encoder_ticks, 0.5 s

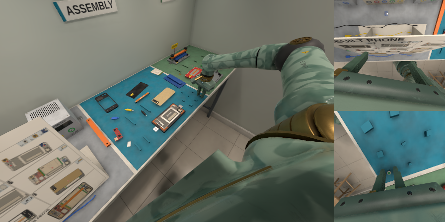R joints 104 69 -123 81 117 -73 115, 468 -510 834, 1 0 -100, 100 8 1, 21. L joints 134 77 -101 125 156 -130 97, 360 347 1099, 1 0 -100, 0 -100 0, 110. Torso joints 299. Base. Camera 145 -42 1328, 52 -35 -78, -55 -83 0
3228,2838,650,2975,3374,1218,3362,21,3568,2927,895,3472,3828,564,3150,110,299,0,0,2048

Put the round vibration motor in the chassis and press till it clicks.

3242,2847,654,2985,3376,1199,3376,2,3568,2927,895,3472,3828,564,3150,110,299,0,0,2048
